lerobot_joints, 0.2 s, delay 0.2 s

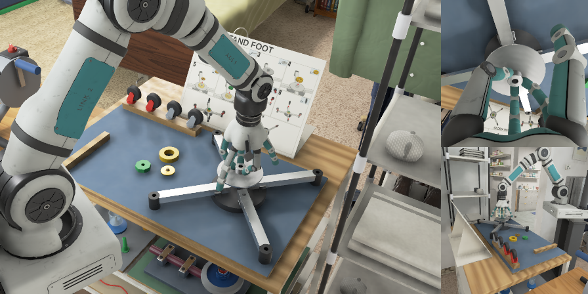R joints -4 30 106 3 44 -88, 574 42 109, -2 3 -100, 0 100 3, 21, tips 0 -17 144, 89 -29 145, 11 16 145, -11 15 145, -91 -30 145. Torso joints 696. Base. Camera -55 -645 908, 49 61 -62, 80 -60 5
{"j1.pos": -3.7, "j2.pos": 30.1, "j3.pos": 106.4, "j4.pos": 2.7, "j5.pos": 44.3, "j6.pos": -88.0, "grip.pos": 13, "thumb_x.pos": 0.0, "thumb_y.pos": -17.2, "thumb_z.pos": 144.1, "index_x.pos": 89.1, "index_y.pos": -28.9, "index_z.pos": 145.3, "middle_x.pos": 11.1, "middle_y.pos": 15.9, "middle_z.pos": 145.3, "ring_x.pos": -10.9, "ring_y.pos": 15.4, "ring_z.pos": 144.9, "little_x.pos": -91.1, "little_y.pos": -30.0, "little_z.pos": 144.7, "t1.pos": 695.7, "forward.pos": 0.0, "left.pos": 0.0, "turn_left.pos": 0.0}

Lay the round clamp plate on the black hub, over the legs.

{"j1.pos": -3.7, "j2.pos": 31.1, "j3.pos": 106.6, "j4.pos": 2.7, "j5.pos": 43.2, "j6.pos": -88.1, "grip.pos": 4, "thumb_x.pos": 0.0, "thumb_y.pos": 12.8, "thumb_z.pos": 122.1, "index_x.pos": 89.6, "index_y.pos": -29.1, "index_z.pos": 144.8, "middle_x.pos": -9.6, "middle_y.pos": -11.3, "middle_z.pos": 120.3, "ring_x.pos": 10.1, "ring_y.pos": -7.6, "ring_z.pos": 122.9, "little_x.pos": -90.7, "little_y.pos": -30.0, "little_z.pos": 144.9, "t1.pos": 695.9, "forward.pos": -0.1, "left.pos": 0.0, "turn_left.pos": 0.0}
